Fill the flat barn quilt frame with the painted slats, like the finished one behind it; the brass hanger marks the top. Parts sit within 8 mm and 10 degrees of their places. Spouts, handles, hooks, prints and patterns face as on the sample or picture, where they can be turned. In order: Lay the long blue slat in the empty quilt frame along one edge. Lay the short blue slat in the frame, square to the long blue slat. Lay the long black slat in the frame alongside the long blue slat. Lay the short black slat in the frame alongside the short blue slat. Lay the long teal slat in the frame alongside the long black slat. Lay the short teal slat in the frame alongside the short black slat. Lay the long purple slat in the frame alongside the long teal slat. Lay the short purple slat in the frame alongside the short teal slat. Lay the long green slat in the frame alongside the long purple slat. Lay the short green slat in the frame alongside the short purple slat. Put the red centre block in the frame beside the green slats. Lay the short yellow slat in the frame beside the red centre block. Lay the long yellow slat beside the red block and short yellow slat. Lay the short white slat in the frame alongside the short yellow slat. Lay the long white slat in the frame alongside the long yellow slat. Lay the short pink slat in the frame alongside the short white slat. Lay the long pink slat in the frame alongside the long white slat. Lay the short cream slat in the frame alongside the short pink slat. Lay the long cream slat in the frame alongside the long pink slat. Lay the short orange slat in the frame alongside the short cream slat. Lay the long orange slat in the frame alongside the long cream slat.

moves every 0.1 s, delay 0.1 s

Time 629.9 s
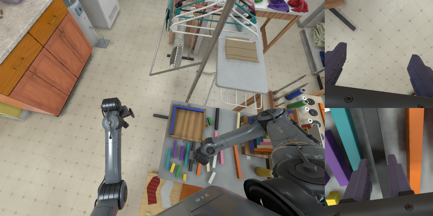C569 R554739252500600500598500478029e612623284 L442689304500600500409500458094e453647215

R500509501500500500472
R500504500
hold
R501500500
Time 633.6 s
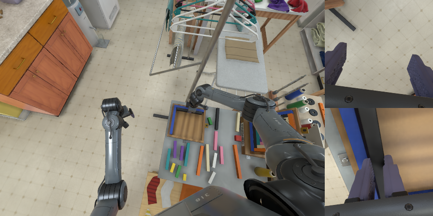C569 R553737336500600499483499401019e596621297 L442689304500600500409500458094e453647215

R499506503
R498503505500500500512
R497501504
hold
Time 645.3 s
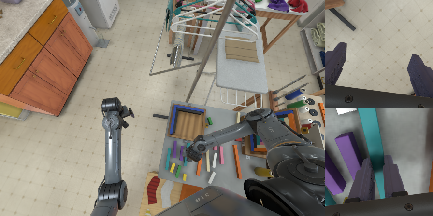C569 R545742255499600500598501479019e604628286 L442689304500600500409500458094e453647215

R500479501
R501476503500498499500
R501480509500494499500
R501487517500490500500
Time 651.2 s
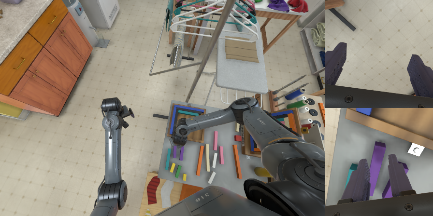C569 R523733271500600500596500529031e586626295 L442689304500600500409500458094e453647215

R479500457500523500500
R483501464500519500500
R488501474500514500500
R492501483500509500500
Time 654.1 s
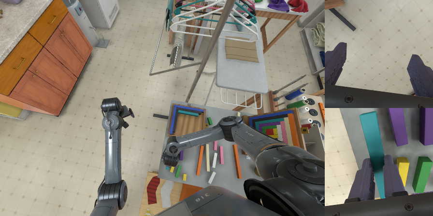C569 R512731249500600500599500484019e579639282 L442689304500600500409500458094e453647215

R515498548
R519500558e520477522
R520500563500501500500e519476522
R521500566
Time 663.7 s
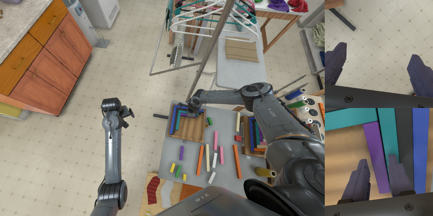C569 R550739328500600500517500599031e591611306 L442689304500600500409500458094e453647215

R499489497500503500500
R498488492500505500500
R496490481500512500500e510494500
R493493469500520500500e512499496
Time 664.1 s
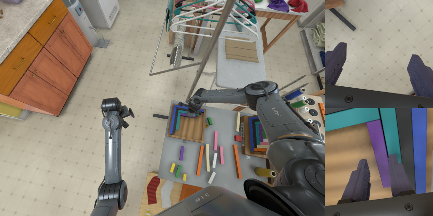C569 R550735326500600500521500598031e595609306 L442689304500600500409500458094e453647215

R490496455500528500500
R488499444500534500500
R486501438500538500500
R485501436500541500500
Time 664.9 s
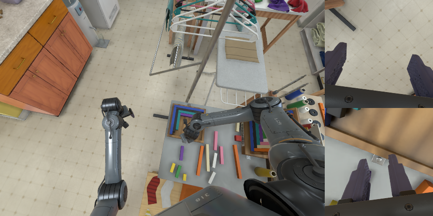C569 R540732279500600500594500533031e603620294 L442689304500600500409500458094e453647215

R490501456500528500500
R493501469500521500500
R495502482500512500500
R498502492500505500500
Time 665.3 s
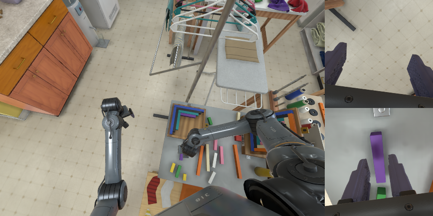C569 R536733259500600500599500490031e603629285 L442689304500600500409500458094e453647215

R500500498500502500500
R500500500
hold
hold
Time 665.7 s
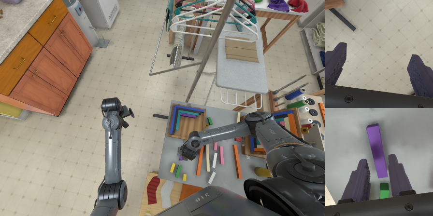C569 R536733257500600500599500485031e602630284 L442689304500600500409500458094e453647215

R500506500e496500502
R500513500
R499517501
R500517500
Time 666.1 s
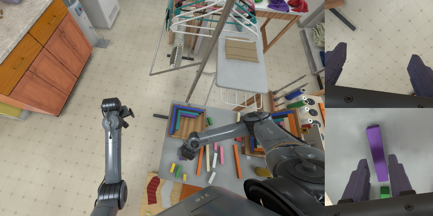C569 R535737257500600500599500485031e601631284 L442689304500600500409500458094e453647215

R500513500
R500507499500500500470
R500503500
R500501500
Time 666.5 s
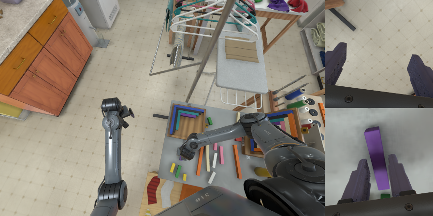C569 R536742257500600500599500485031e599632283 L442689304500600500409500458094e453647215

hold
hold
hold
R500499500
R500493500
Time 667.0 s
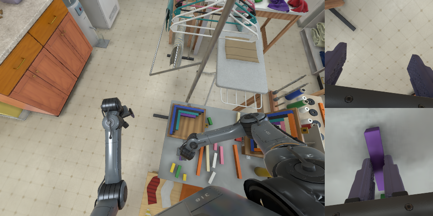C569 R535742257500600500599500485019e599632283 L442689304500600500409500458094e453647215

R500485501
R501479502
R500476504
R500480513
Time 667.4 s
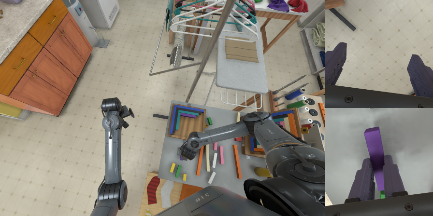C569 R536735258500600500599500485019e601631284 L442689304500600500409500458094e453647215

R501486524
R502493540
R502498552
R501500560500501500500
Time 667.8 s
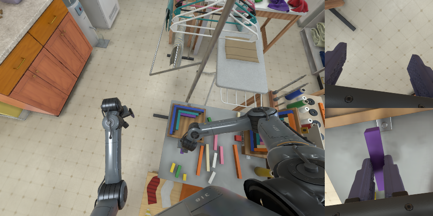C569 R536730271500600500599500485019e603626287 L442689304500600500409500458094e453647215

R502501563
R502501563
R502501560500501500500
R501503551e488493513
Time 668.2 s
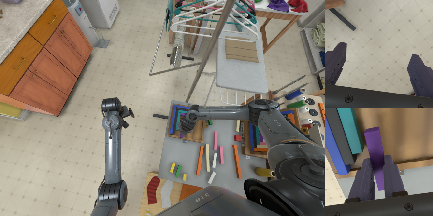C569 R536730298500600500599500484019e601622293 L442689304500600500409500458094e453647215

R501504540e488495511
R500504524
R500503511
R500501504
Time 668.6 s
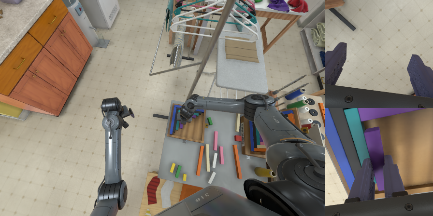C569 R536732313500600499599500483019e596619298 L442688304500600500409500458094e453647215

R500500501
hold
hold
R500509500
R500517500
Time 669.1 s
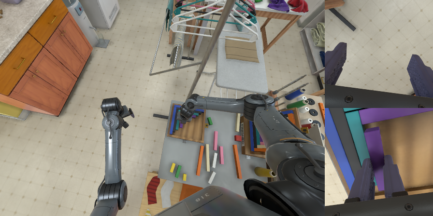C569 R536732314500600500599500483019e596619298 L442689304500600500409500458094e453647215

R499517499
R500511501
R499506503
R497503504500500500512
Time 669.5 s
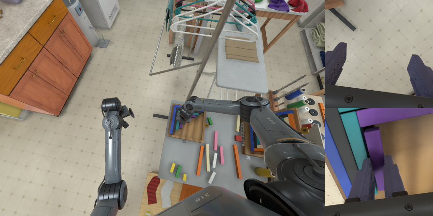C569 R536738314500600500599500483019e593622297 L442689304500600500409500458094e453647215

R497501504 L500500500
hold
hold
hold
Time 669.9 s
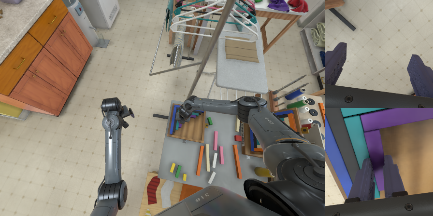C569 R535739315500600500599500483019e591623297 L442689304500600500409500458094e453647215

hold
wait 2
R500497500
R500492499
R500489498
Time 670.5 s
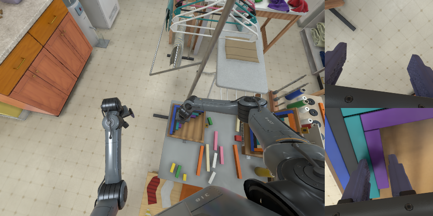C569 R535738315500600500599500483031e591622297 L442689304500600500409500458094e453647215

R500488495500501500500
R499489487
R497493477500501500500
R497497465500502500500
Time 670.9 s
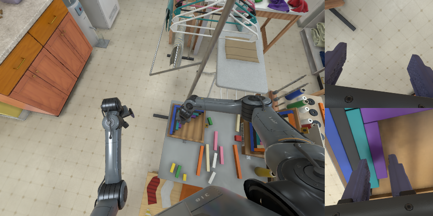C569 R535733312500600500598500482031e595621297 L442689304500600500409500458094e453647215

R496499455500503500500
R495500445500504500500
R494501439500504500500
R494501436500504500500
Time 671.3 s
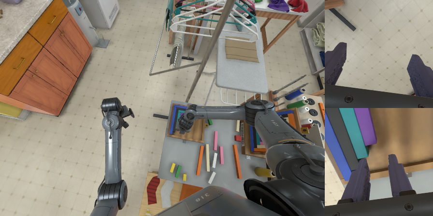C569 R533732293500600500598500478031e599624293 L442689304500600500409500458094e453647215

R494500435500503500500
R494500435500503500500e497515483
R493500435499504500500e495516482
R494500437499504500500e494518480
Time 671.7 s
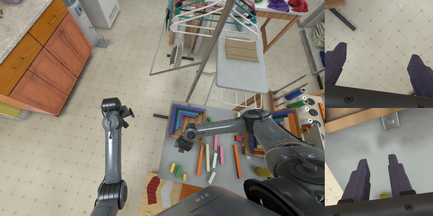C569 R531733265500600500596500473031e599630285 L442689304500600500409500458094e453647215

R494500439500504500500e493518479
R495500447500503500500
R496500455500502500500
R497501467500502500500
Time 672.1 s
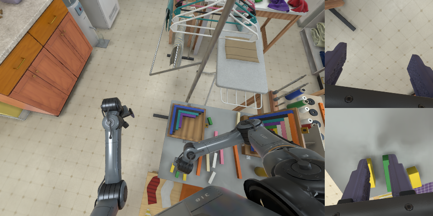C569 R529732238500600500594500467031e596638276 L442689304500600500409500458094e453647215

R498501477500502500500
R499502488
R499501494
hold
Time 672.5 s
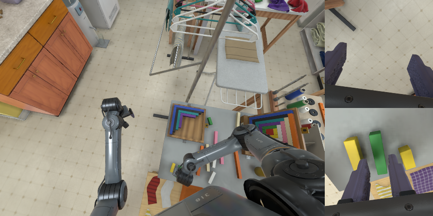C569 R528733227500600500594500465031e594641272 L442689304500600500409500458094e453647215

R500500500
hold
hold
R500507500
R500513500
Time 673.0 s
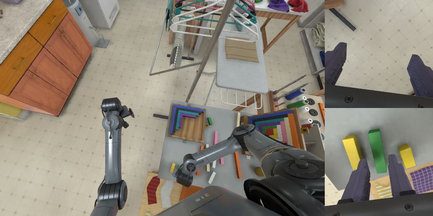C569 R528733227500600500594500465031e594641272 L442689304500600500409500458094e453647215

R500516501
R500517501
R500513500
R500508500500500500470
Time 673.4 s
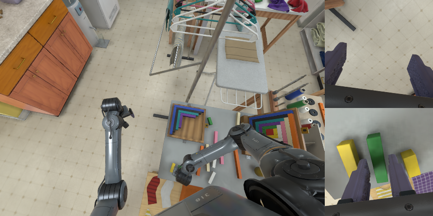C569 R528741227500600500594500465031e591642273 L442689304500600500409500458094e453647215

hold
hold
hold
hold
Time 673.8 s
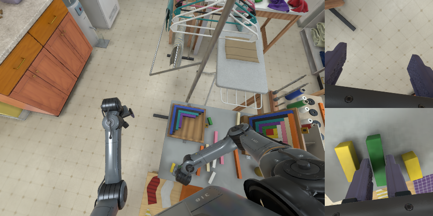C569 R528742227500600500594500465019e590642273 L442689304500600500409500458094e453647215

hold
R500499500
R500493500
R500486500
R501480500
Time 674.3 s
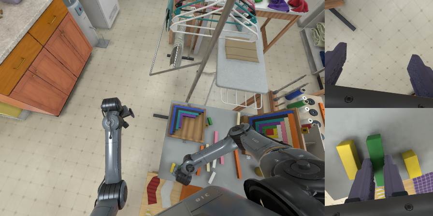C569 R528740227500600500594500465019e590642273 L442689304500600500409500458094e453647215

R501476501500499500500
R501480506500497500500
R503487512500494500500
R506493522500488500500
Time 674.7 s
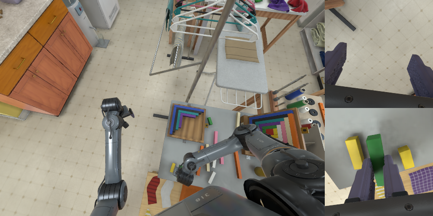C569 R529731229500600500595500468019e595641272 L442689304500600500409500458094e453647215

R508498533500483500500
R511500545500477500500
R513500553500472500500
R515500560500468500500
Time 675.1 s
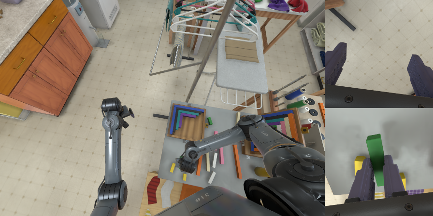C569 R533730245500600500600500497019e597634281 L442689304500600500409500458094e453647215

R516501564500465500500
R517501566500465500500
R517500566500465500500
R516500566500464500500e502470522
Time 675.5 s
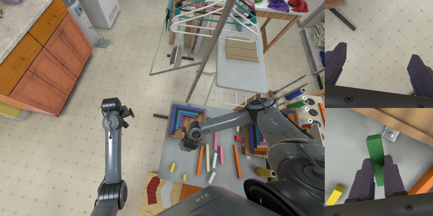C569 R539730273500600500588500548019e601621295 L442689304500600500409500458094e453647215

R516500565500464500500
R516499564500466500500
R515500560500468500500
R513501552501471500500
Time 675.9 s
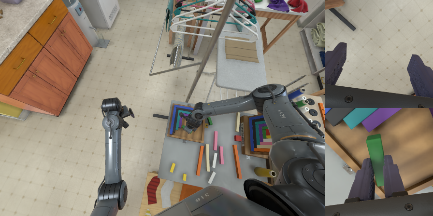C569 R546730302500600499552501585019e601609303 L442689304500600500409500458094e453647215

R511502544501476500500
R508503531500483500500
R505503521500488500500
R503504511500493500500
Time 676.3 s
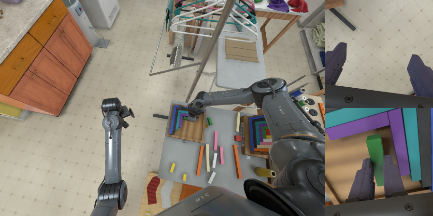C569 R550731319500600500522500598019e598605306 L442689304500600500409500458094e453647215

R502503505500497500500
hold
hold
hold
hold
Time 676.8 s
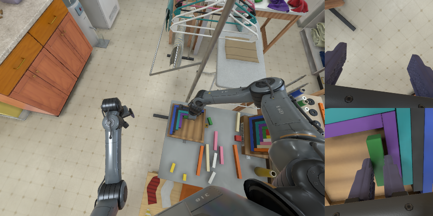C569 R551732322500600500517500598019e597605307 L442689304500600500409500458094e453647215

R499510500
R499518501
R499517500
R499511501
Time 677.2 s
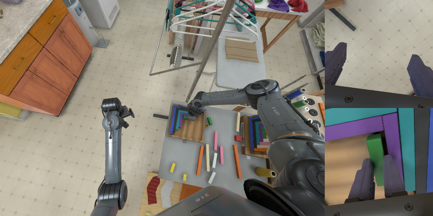C569 R550737322500600499517501598019e595608306 L442689304500600500409500458094e453647215

R498506503
R497502505500500499512
hold
R498501502
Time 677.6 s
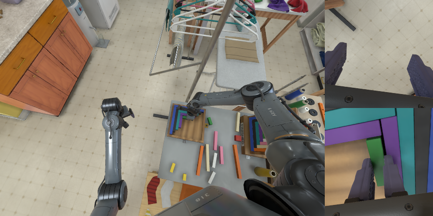C569 R549739323500600500517500598019e592610306 L442689304500600500409500458094e453647215

hold
hold
R501501505501500500500
hold
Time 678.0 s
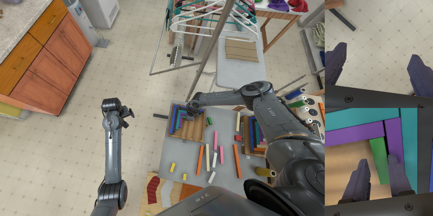C569 R549739323500600499517500599031e591610306 L442689304500600500409500458094e453647215

hold
hold
R500497499
R501493499
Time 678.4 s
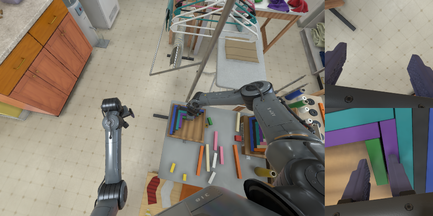C569 R549739323500600500517500599031e591610306 L442689304500600500409500458094e453647215

R505489500500504500500
R511487499500509500500
R525489497500518500500
R537493495500528500500
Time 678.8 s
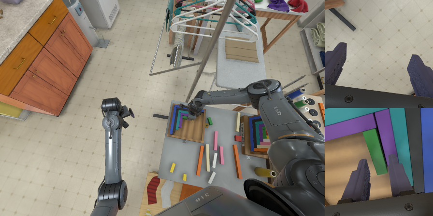C569 R553734323500600500527500596031e596607306 L442689304500600500409500458094e453647215

R547497493500535500500
R552499492500540500500
R554500492500541500500
R553501493500540500500
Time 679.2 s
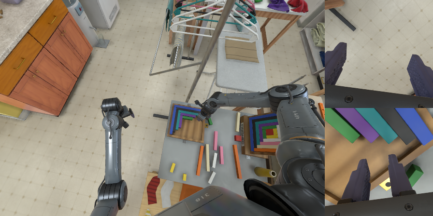C569 R574733320500600500574500568031e612604300 L442689304500600500409500458094e453647215

R545501494500535501500
R537502495500528500500
R523502497500518500500
R511501498500509500500
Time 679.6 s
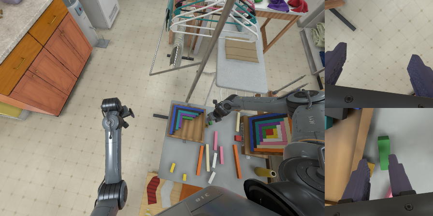C569 R593734318500600499597500525031e623601292 L442689304500600500409500458094e453647215

hold
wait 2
R500500500
R500501500
R500507500e495503504
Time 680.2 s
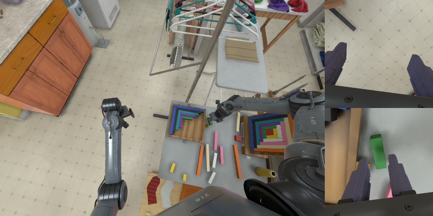C569 R594734318500600500598500521031e625600291 L442689304500600500409500458094e453647215

R500513500
R499516500
R500517500
R500513500
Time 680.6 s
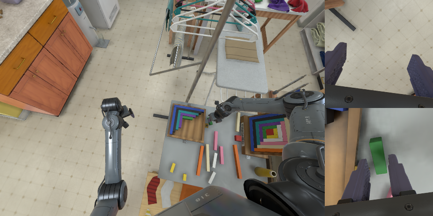C569 R594738318500600500598500521031e622603293 L442688304500600500409500458094e453647215

R500508500501500500470
hold
hold
hold
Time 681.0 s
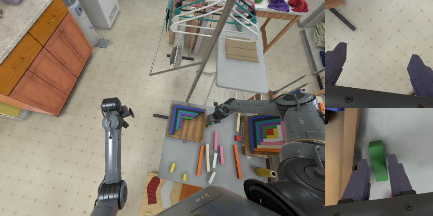C569 R594742318500600500598500521031e619606293 L442689304500600500409500458094e453647215

hold
hold
R500499500
R500493500
